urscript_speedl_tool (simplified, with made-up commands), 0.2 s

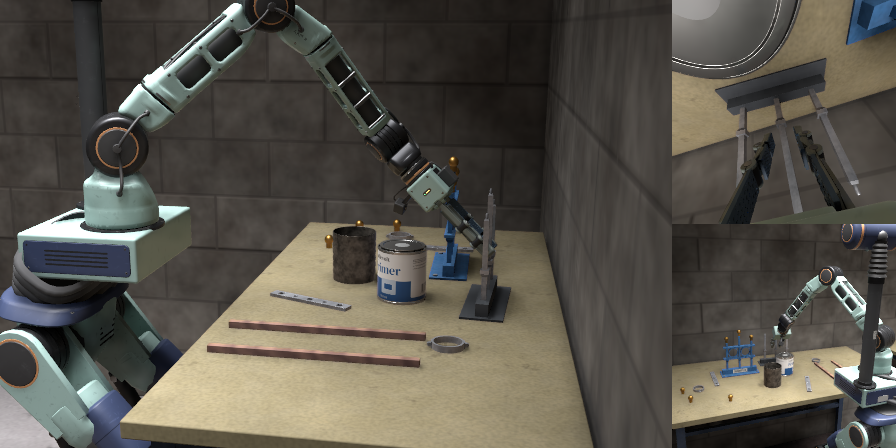R 291 412 1585, 68 70 -19, 27 0 96, 35. Base. Camera 533, 0 23 97, 100 0 0

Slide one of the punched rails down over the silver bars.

speedl(in_tool([0.000, 0.000, -0.108, 0.00, 0.00, 0.00]), a=5)
rq_move(189)
set_base([0.000, 0.000, 0.00])
